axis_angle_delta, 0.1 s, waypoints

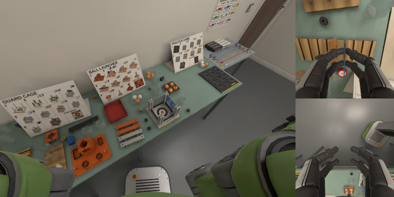R 228 -611 299, 0 0 -100, -47 88 0, 29, tips 19 -23 146, 18 23 147, -18 23 147, -18 -23 147. L 138 733 103, 1 0 -100, -94 -34 -1, 0, tips 19 7 146, 18 -7 146, -18 -7 146, -18 7 146. Base. Camera 104 -3 832, 58 -4 -81, -6 -100 0

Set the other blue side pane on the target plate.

right position: 0.0 0.0 0.0; rotation: -0.83 -0.22 -0.51 0.1; gripper: 3.0; thumb: -0.1 -0.1 0.1; middle: 0.0 0.0 0.0; ring: 0.0 0.0 0.1
left position: 0.0 -0.2 6.3; rotation: 0.35 0.33 -0.88 0.1; thumb: 0.0 -2.3 -1.4; index: 0.0 3.1 -2.1; middle: 0.0 3.1 -2.0; ring: 0.0 -3.1 -2.0
base: 0.0 0.0 0.0
